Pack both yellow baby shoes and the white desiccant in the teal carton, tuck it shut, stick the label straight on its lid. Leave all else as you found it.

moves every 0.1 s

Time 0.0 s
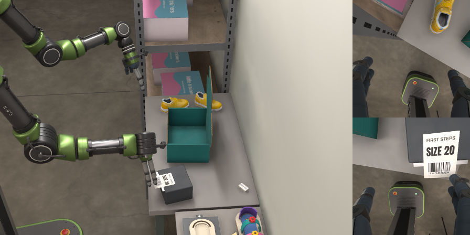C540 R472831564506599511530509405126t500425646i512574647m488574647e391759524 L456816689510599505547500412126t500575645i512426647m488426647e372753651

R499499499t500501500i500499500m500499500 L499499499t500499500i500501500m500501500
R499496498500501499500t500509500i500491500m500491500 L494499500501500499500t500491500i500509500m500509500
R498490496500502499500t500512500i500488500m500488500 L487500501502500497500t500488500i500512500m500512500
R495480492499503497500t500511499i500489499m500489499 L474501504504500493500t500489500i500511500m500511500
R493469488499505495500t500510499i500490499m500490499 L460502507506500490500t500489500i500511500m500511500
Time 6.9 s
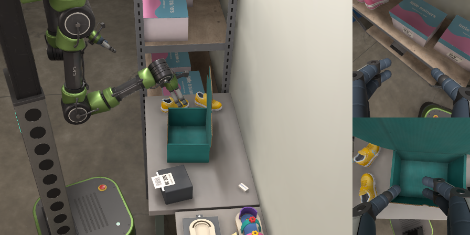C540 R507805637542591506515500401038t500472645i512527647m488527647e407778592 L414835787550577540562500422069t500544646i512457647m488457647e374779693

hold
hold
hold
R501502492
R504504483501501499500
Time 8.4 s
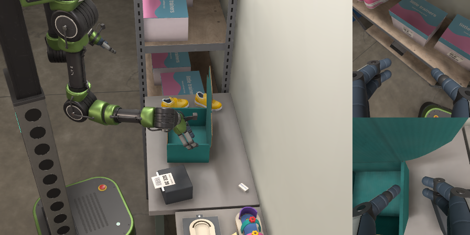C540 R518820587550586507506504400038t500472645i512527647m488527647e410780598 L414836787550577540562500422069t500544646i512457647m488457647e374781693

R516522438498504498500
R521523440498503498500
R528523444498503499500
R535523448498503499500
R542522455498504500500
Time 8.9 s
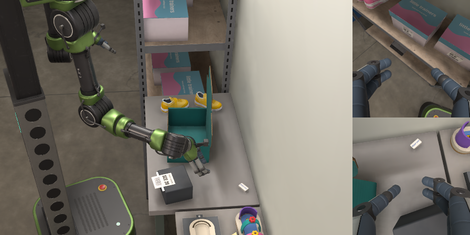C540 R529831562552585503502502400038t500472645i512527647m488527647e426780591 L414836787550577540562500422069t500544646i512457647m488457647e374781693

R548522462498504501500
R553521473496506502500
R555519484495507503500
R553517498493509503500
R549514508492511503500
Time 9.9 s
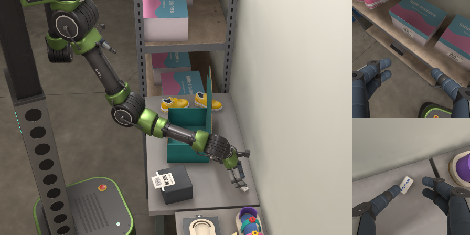C540 R565843559545587478480486403038t500472645i512527647m488527647e457771581 L414836787550577540562500422069t500544646i512457647m488457647e374781693

hold
R500499501
hold
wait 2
R499503502500498500500
R500508503500497500500
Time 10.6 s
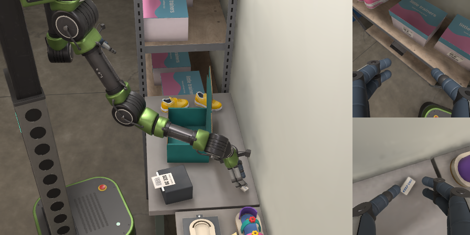C540 R565844560545587478481485403038t500472645i512527647m488527647e458771582 L414836787550577540562500422069t500544646i512457647m488457647e374781693

R502514503500496500500
R504519502500496500500
R505520500500497500500
R505519499t500504500i500495500m500495500
R504514498t500512500i500488500m500488500
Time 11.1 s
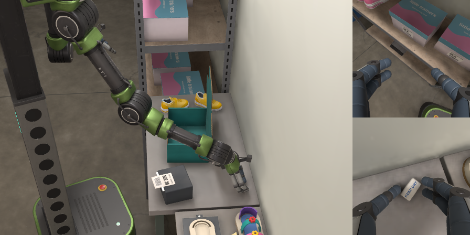C540 R568852560545587480485485402033t500474645i512525647m488525647e463768580 L414836787550577540562500422069t500544646i512457647m488457647e374781693

R502510499t500512500i500488500m500488500
R500506499t500509500
Rt500502499i500498499m500497499
Rt500504498i500497498m500494498
Rt500506497i500496498m500493497
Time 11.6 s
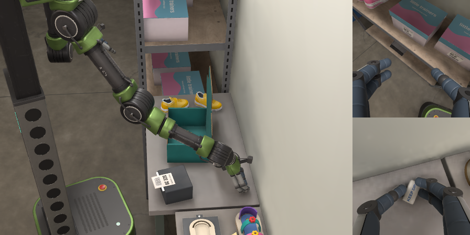C540 R568853560546586479485485402016t500483645i512515646m488518646e466766579 L413836787550577540562500422069t500544646i512457647m488457647e374781693

hold
Rt500506498i500496499m500492499
hold
R498503500
R498499500
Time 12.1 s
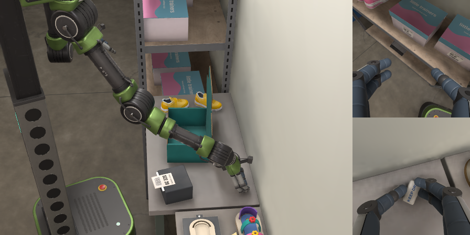C540 R568853560546586479485484402015t500484644i512514646m488518646e466766579 L414836787550577540562500422069t500544646i512457647m488457647e374781693

R498495500501499500500
R496490499
R493485497501498499500t500505499m500492497
R487481495502496499500t500503500i500498499m500493498
R481478492504494499500
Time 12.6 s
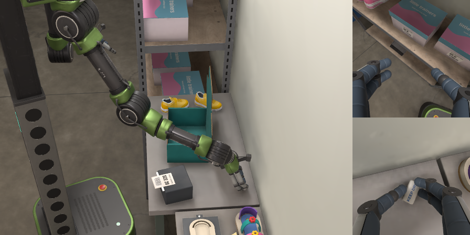C540 R566848559547587483488487402015t500483645i512514646m488518647e462769580 L414836787550577540562500422069t500544646i512457647m488457647e374781693

R472473488506490499500t500504499
R462468484508486499500t500506498i500497499m500493498
R453465485508483499500t500507498
R447463488508483499500i500496498m500492497
R445466498507484499500t500507497i500495498m500491497
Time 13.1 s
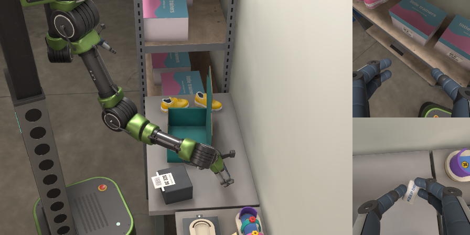C540 R548834554550587503509498400015t500484645i512514646m488518647e449774578 L414836787550577540562500422069t500544646i512457647m488457647e374781693

R446470508505487499500t500507497
R449475522502490499500
R452478534500492499500t500507498
R456482546498494499500
R461485554497495499500
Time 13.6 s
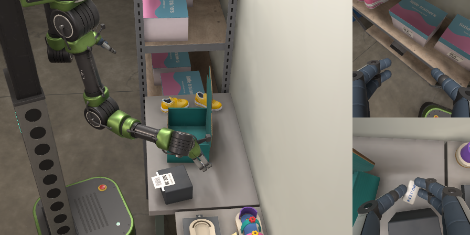C540 R527824567551586511523498403014t500484645i512514646m488518647e431779587 L414836787550577540562500422069t500544646i512457647m488457647e374781693

R468486560496496500500
R474487562496495500500
R481490564497494500500
R485494565497493500500
R489501566497493499500
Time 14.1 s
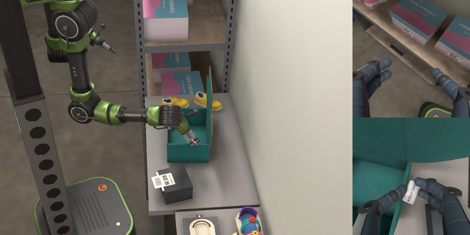C540 R518820595550586509531492405014t500484645i512514646m488518647e415781597 L414836787550577540562500422069t500544646i512457647m488457647e374781693

R492508565497492499500
R494516559497492499500
R496521552497493500500
R497523542497494500500
R498522533497495500500
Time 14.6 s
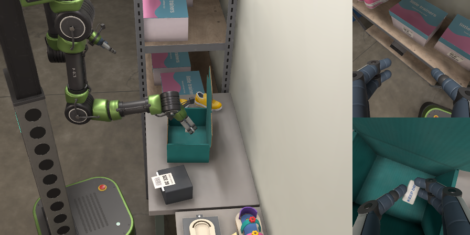C540 R516827619549587509540487409014t500484645i512514646m488518647e410780595 L414836787550577540562500422069t500544646i512457647m488457647e374781693

R499517523498496499500
R499513516499497499500t500505498
R499507508t500504499i500497499m500492498
hold
R499500500m500493498
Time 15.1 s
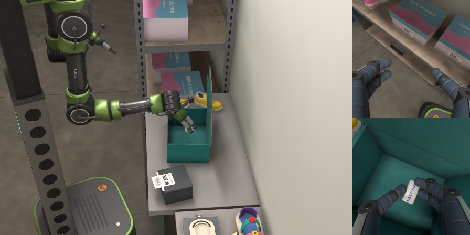C540 R516832624549586509543485411015t500483645i512514646m488517647e410780594 L414836787550577540562500422069t500544646i512457647m488457647e374781693

hold
hold
R500506499
R502513499
R504524499
R505531499
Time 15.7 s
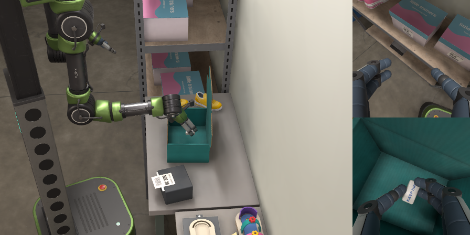C540 R517836624549586509543485411015t500483645i512514646m488517647e411780595 L414836787550577540562500422069t500544646i512457647m488457647e374781693

R505534499
R505533499
R504529500
R503524500
R502518500
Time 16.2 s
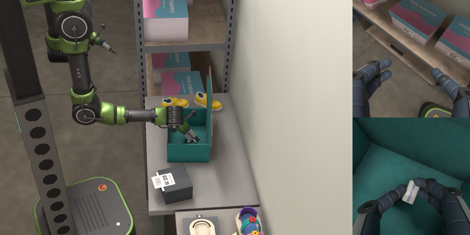C540 R520851624549586509543485411015t500483645i512514646m488517647e416781595 L414836787550577540562500422069t500544646i512457647m488457647e374781693

R501513500t500504499i500498499m500495498
R500507500t500501500i500499500m500498500
Rt500499500i500501500m500501501
Rt500497500i500502500m500502501
Rt500496500i500504500m500504500
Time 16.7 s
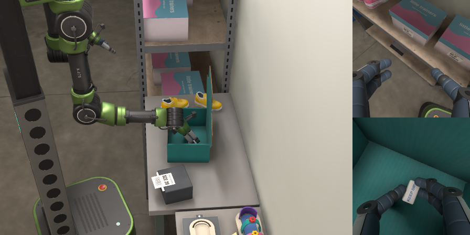C540 R520852625550586509543485411017t500482645i512515646m488518647e417781595 L413836787550577540562500422069t500544646i512457647m488457647e374781693

Rt500495500i500505500m500505500
Rt500492501i500507501m500507501
Rt500491502m500507501
Rt500490502i500504500
Rt500490502i500502500m500505501
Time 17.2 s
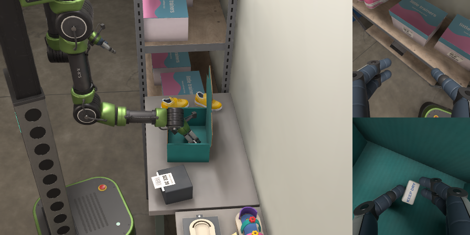C540 R520852624550586509543485411027t500479644i512522647m488525647e417781595 L413836787550577540562500422069t500544646i512457647m488457647e374781693

Rt500490502m500501500
Rt500490502m500498500
hold
Rt500491503
hold
Rt500492503
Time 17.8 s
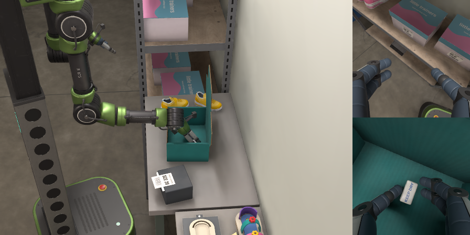C540 R520852624550586510543485411030t500475645i512523647m488524647e417781595 L413836787550577540562500422069t500544646i512457647m488457647e374781693

R498504500t500486502i500505500m500505500
R497498501500500501500t500476501i500514500m500513500
R495490503501500502500t500466499i500519500m500519500
R492476506503500503500t500468498
R490460510504500504500t500487498
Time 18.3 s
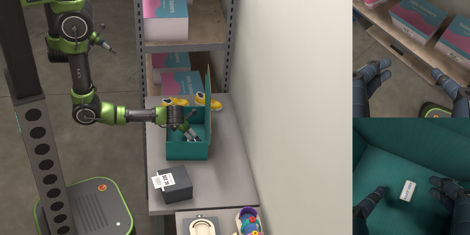C540 R519847626548587512543489411081t500442645i512540647m488541647e416781595 L414836787550577540562500422069t500544646i512457647m488457647e374781693

R486449514505500504500t500507500
R484445519506500504500t500513501
R483448524506501504500t500511501i500501500
R482454530506502503500
R483464537505503501500t500503500
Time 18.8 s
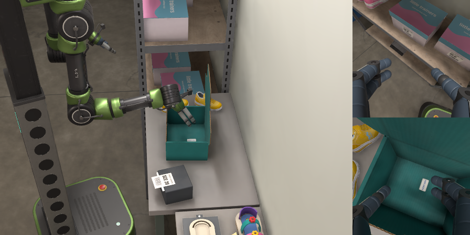C540 R513827635543588518542497409071t500455646i512542647m488543647e411780594 L414836787550577540562500422069t500544646i512457647m488457647e374781693

R482475543503503498500
R481484551502503496500
R480490557501502494500
R481494558501501494500
R481498555501500495500
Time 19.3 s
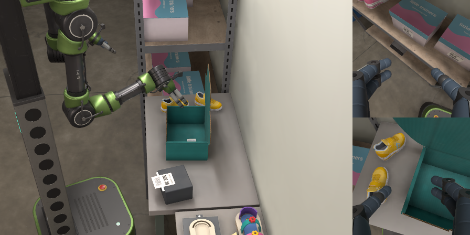C540 R504819660549585517538497408070t500456645i512543647m488543647e409780590 L414836787550577540562500422069t500544646i512457647m488457647e374781693

R482506551502500495500
R482515547503501496500
R483525542503501497500
R484531536504502498500
R487531529
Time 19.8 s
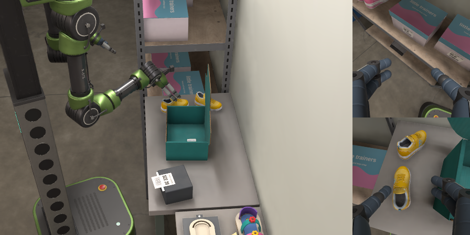C540 R498828679554582519536498407070t500456645i512543647m488543647e414780590 L414836787550577540562500422069t500544646i512457647m488457647e374781693

R489528522503502499500
R492521516
R494516510502501499500
R497509505
hold
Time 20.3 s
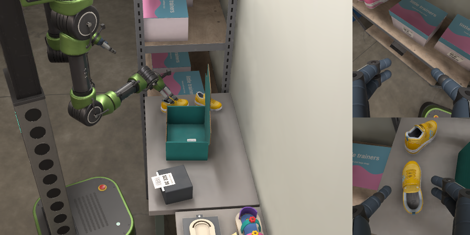C540 R495836686555581520534500406070t500456645i512543647m488543647e416781592 L414836787550577540562500422069t500544646i512457647m488457647e374781693

hold
R499499499
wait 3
R503505500500501500500
R507511501
R512520503500502500500
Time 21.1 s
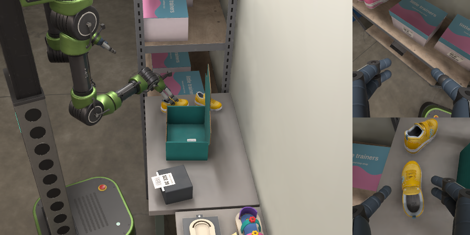C540 R497839686555581520534500406070t500456645i512543647m488543647e417781593 L414836787550577540562500422069t500544646i512457647m488457647e374781693

R514525503
R513526503
R511523502t500504500i500496500m500496500
R508518502t500512500i500488500m500488500
R505513501t500512500i500488500
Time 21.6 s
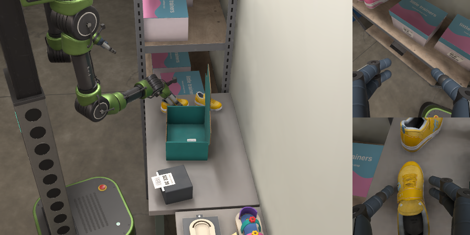C540 R502849688556581519533500405056t500463646i512536647m488536647e421781598 L414836787550577540562500422069t500544646i512457647m488457647e374781693

R503507500t500512500i500488500m500488500
Rt500512500i500488500m500487500
Rt500503499i500498499m500497499
Rt500507498i500497499m500494498
Rt500512496i500494498m500490497
hold
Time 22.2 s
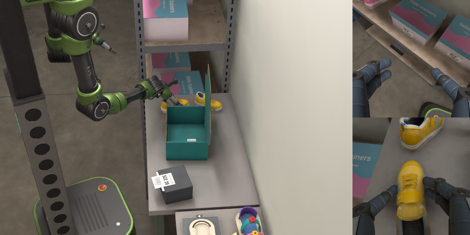C540 R503850688555581519533500405042t500470645i512527646m488531647e422780599 L414836787550577540562500422069t500544646i512457647m488457647e374781693

Rt500513497i500491498m500487497
hold
hold
hold
R499493499
R499487498
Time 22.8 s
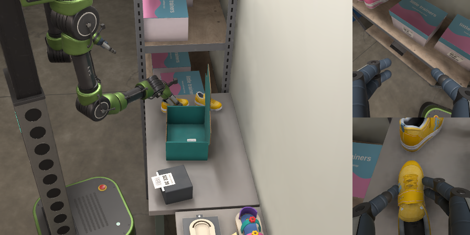C540 R503849688556581519533500405039t500472645i512526646m488530647e422781599 L414836787550577540562500422069t500544646i512457647m488457647e374781693

R500480496501501500500
R500476493501502500500
R501467486501504500500
R502460479502506501500
R504452471502508501500
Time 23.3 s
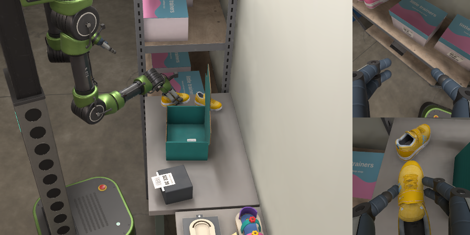C540 R503836683556581518528502404039t500472645i512526646m488530647e418781595 L414836787550577540562500422069t500544646i512457647m488457647e374781693

R505450465501509501500
R507452460500510501500
R509458457498511500500
R510469453497511500500
R510479449496510500500
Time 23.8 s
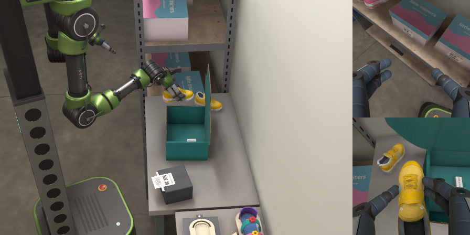C540 R507818664557582508513501401039t500472645i512526646m488530647e411780589 L414836787550577540562500422069t500544646i512457647m488457647e374781693

R511490448497509499500
R512498449498507499500
R513504455499506499500
R513507462500506499500
R514508471500505499500
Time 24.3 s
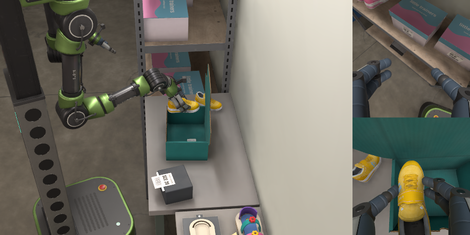C540 R512818646558581501503499400039t500472645i512526646m488530647e404779587 L414836787550577540562500422069t500544646i512457647m488457647e374781693

R514509477501505499500
R513508483501504499500
R510507488
R506503493500502500500
hold
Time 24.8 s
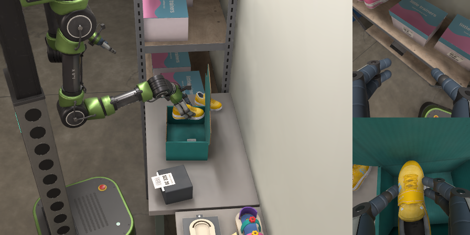C540 R517821638559581499498500400039t500472645i512526646m488530647e404779589 L414836787550577540562500422069t500544646i512457647m488457647e374781693

hold
hold
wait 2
R499506499
R499513498
R498524498500499500500
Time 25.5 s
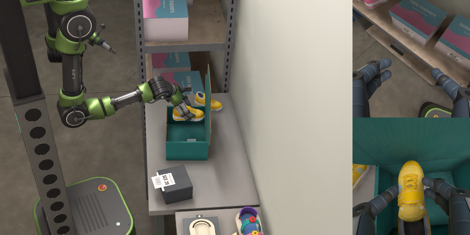C540 R517824638559581498498500400039t500472645i512526646m488530647e404779589 L414836787550577540562500422069t500544646i512457647m488457647e374781693

R498532498
R498537498
R499539499500499499500
R499536499
R499533499
